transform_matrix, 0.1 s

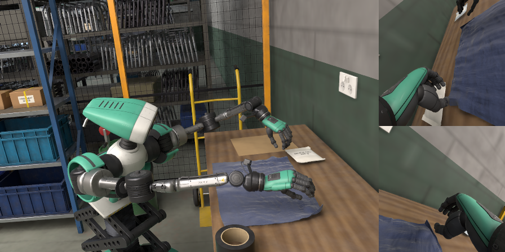R 871 104 83, 57 43 -70, 69 21 70, 30, tips 15 25 124, 21 70 125, 4 71 125, -13 72 122, -28 74 109. L 640 435 83, 17 14 -98, -96 23 -14, 28, tips 15 -25 124, 21 -69 125, 4 -68 125, -13 -68 122, -28 -70 109. Camera 1200 -800 642, -62 72 -31, 77 63 -10
right matrix: -0.445 0.688 0.574 0.871 0.877 0.206 0.433 0.104 0.179 0.696 -0.695 0.083; gripper: 0.030; thumb: 0.015 0.025 0.124; index: 0.021 0.070 0.125; middle: 0.004 0.071 0.125; ring: -0.013 0.072 0.122; little: -0.028 0.074 0.109
left matrix: -0.204 -0.964 0.171 0.640 -0.964 0.229 0.138 0.435 -0.172 -0.136 -0.976 0.083; gripper: 0.028; thumb: 0.015 -0.025 0.124; index: 0.021 -0.069 0.125; middle: 0.004 -0.068 0.125; ring: -0.013 -0.068 0.122; little: -0.028 -0.070 0.109

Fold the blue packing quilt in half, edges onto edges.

right matrix: -0.444 0.688 0.574 0.870 0.878 0.206 0.433 0.107 0.180 0.696 -0.695 0.081; gripper: 0.025; thumb: 0.015 0.027 0.124; index: 0.021 0.068 0.125; middle: 0.004 0.070 0.125; ring: -0.013 0.071 0.122; little: -0.028 0.073 0.109
left matrix: -0.339 -0.928 0.157 0.644 -0.928 0.357 0.106 0.431 -0.154 -0.109 -0.982 0.080; gripper: 0.020; thumb: 0.015 -0.030 0.124; index: 0.021 -0.065 0.125; middle: 0.004 -0.064 0.125; ring: -0.013 -0.064 0.122; little: -0.028 -0.066 0.109
